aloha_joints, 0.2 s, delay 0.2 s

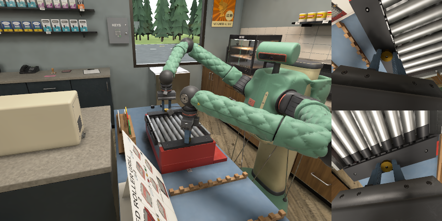R joints 130 33 -127 107 -61 70 155, 737 -126 157, 0 0 -100, 99 -13 0, 28. L joints 102 50 -90 108 99 -95 -157, 739 234 158, 0 0 -100, -57 -82 0, 29. Torso joints 488. Base. Camera 1038 899 613, -25 -88 -40, -96 28 0
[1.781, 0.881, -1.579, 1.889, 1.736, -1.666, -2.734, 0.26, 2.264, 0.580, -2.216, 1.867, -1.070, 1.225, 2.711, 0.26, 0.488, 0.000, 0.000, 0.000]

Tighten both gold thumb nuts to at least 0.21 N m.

[1.772, 0.882, -1.567, 1.890, 1.734, -1.673, -2.863, 0.40, 2.276, 0.571, -2.233, 1.867, -1.058, 1.214, 2.835, 0.35, 0.488, 0.000, 0.000, 0.000]
